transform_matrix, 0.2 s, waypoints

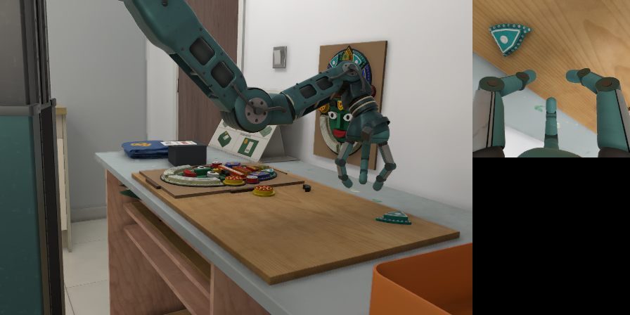R 593 37 80, -1 0 -100, -47 89 1, 53, tips 0 -35 152, 30 17 152, -30 17 152. Base. Camera 67 -801 302, 25 95 -18, 97 -25 3
matrix: -0.885 -0.465 -0.006 0.593 -0.465 0.885 0.003 0.037 0.004 0.006 -1.000 0.080; gripper: 0.053; thumb: 0.000 -0.035 0.152; index: 0.030 0.017 0.152; middle: -0.030 0.017 0.152
base: 0.000 0.000 0.000

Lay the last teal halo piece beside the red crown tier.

matrix: -0.955 -0.296 0.001 0.610 -0.296 0.955 -0.002 -0.021 0.000 -0.002 -1.000 0.077; index: 0.029 0.018 0.152; middle: -0.030 0.018 0.152
